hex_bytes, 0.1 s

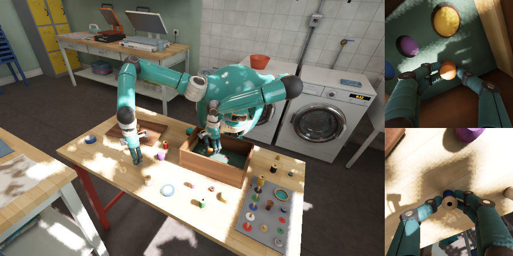R -247 647 641, 2 100 -2, 58 -3 -81, 21, tips 0 -20 146, 12 17 147, -12 17 147. L 113 642 712, 1 100 -2, -52 3 85, 27, tips 0 23 145, 12 -22 147, -12 -21 146. Base. Camera 679, 2 58 81, 100 -3 0

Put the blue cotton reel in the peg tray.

80B8137BF800800800F5F8008377EE8007D87F58007DF7F57FF7FE7B8800800800C6F800800800800800800800800800800800800
